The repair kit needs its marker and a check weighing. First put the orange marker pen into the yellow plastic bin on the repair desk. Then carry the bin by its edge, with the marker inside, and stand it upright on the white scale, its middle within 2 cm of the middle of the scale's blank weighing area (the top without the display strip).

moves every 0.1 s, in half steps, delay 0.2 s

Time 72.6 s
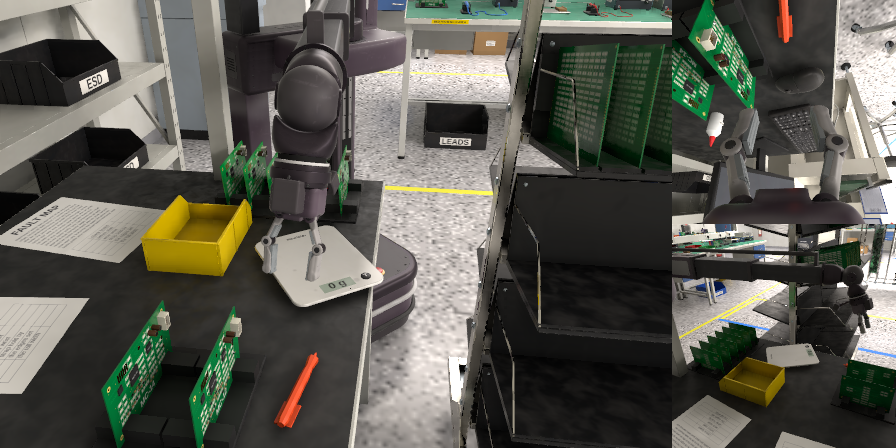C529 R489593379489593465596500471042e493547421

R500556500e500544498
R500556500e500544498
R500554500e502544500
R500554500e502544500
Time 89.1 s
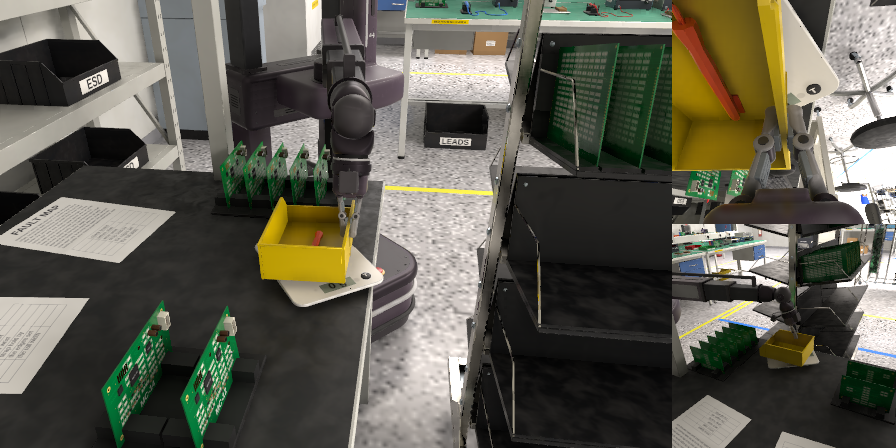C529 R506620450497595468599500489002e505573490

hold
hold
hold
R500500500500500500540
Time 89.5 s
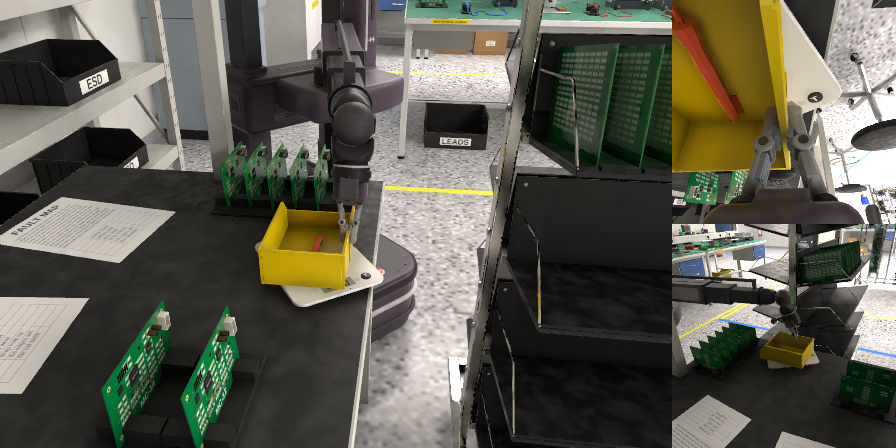C529 R506620450496595468599500489002e505574490

R500500500500500500540
R500502500500500500540
R500502502500500500540
R500500502500500500540
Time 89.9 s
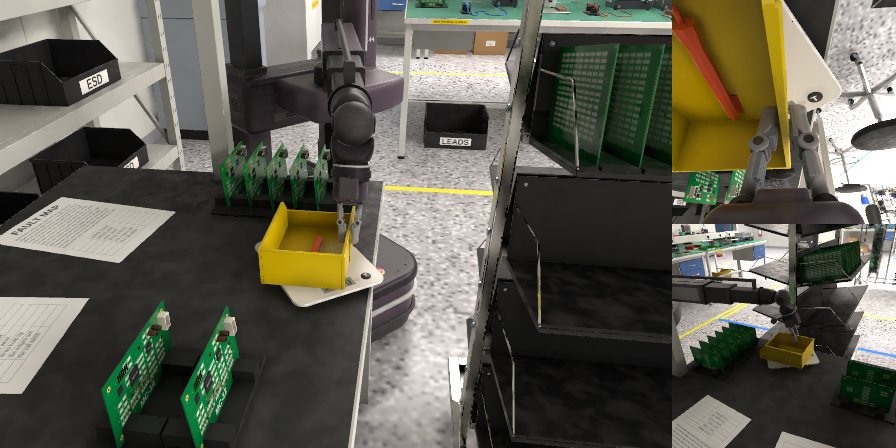C529 R505620450496595468599500489027e505574490

R500498500500500500533
hold
hold
hold
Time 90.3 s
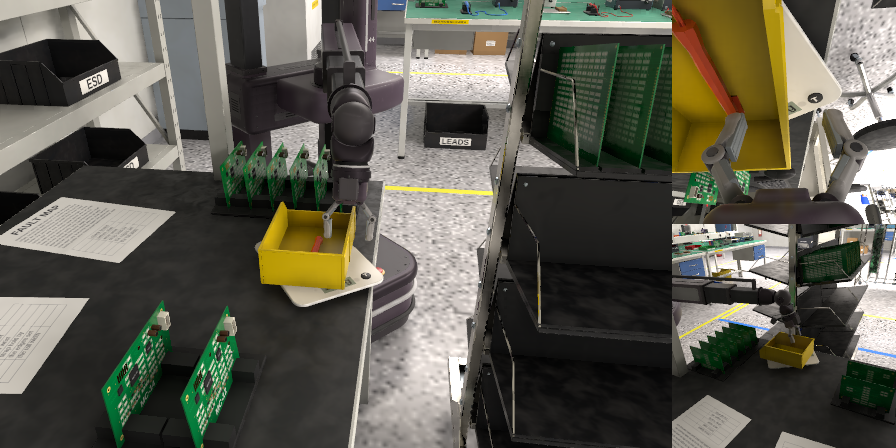C529 R505620450496595468599500489066e505574491

hold
R500498500
R500490500e500490502
R500474500e500474502
R500458500e500462502
R500446500e500454504
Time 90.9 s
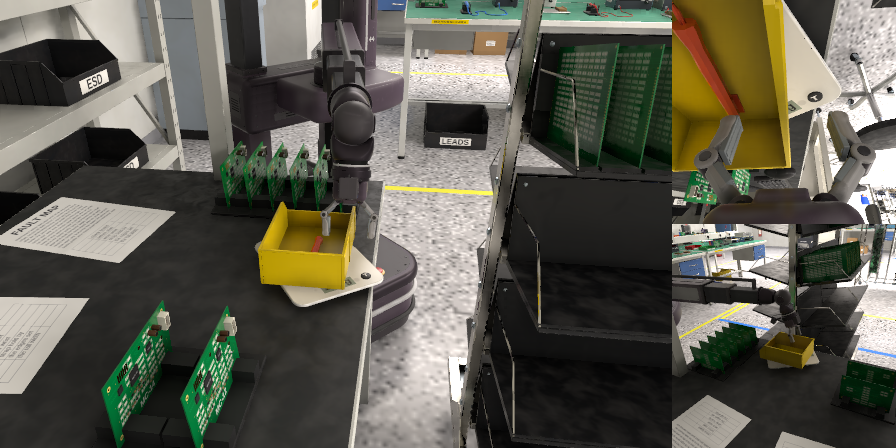C529 R505619450496595468599500489066e505572491

R500442500e501456506
R500442500e501456506
R500444500e500456502
R500444500e500456502
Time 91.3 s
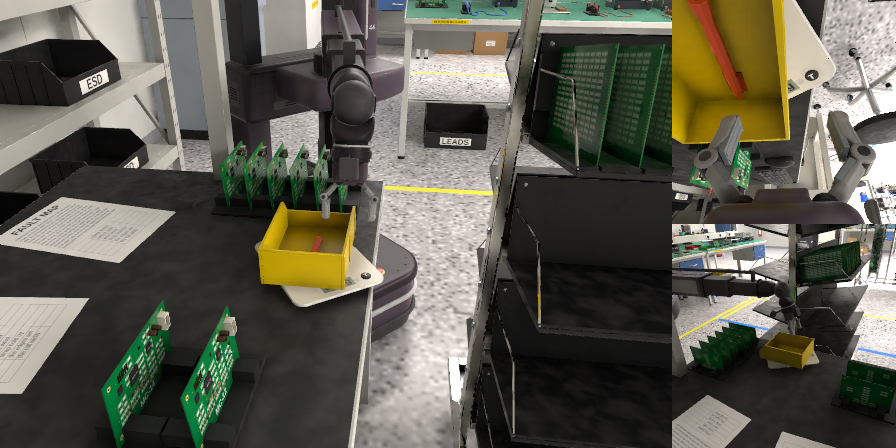C529 R505608450496594466599500489066e505562491

R500448500e500456500
R500456500e500456496
R500474500e500472496
hold
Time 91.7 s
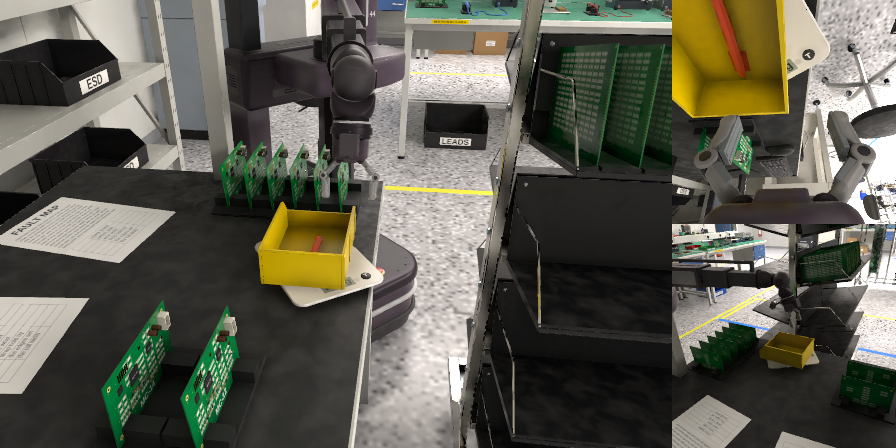C529 R505598450496594467599500489066e505552491

hold
hold
hold
hold
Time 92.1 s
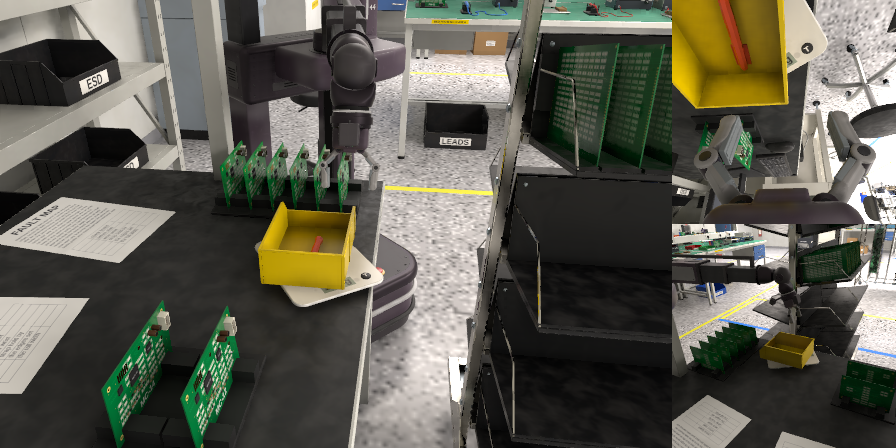C529 R505597450496595468599500489066e505551491

hold
hold
hold
hold
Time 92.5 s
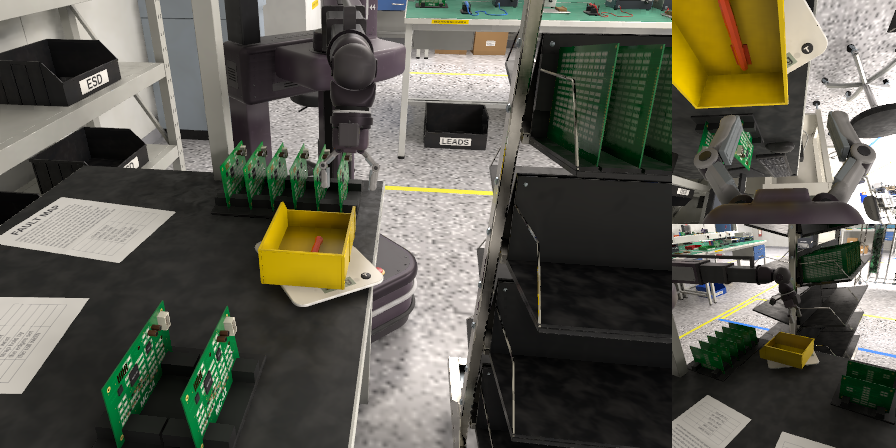C529 R505597450496595468599500489066e505551491

hold
hold
hold
hold
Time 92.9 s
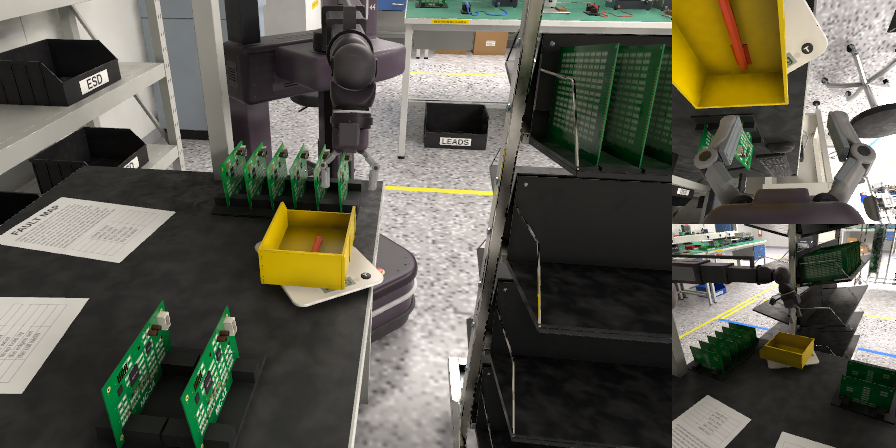C529 R505597450496595468599500489066e505551491

done
